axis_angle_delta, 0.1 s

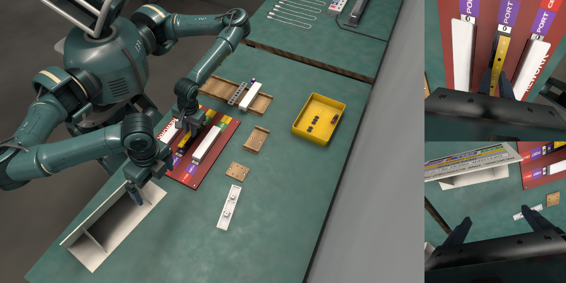R 459 -269 995, 0 0 -100, 0 100 0, 110. L 336 31 815, 0 0 -100, -100 -8 0, 17. Base. Camera 810 -506 1682, -35 50 -79, 83 56 -1

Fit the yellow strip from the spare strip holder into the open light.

right position: 0.0 0.0 0.0
left position: 0.1 0.1 -0.3; rotation: 0.00 0.00 1.00 0.5; gripper: 1.2
base: 0.0 0.0 0.0
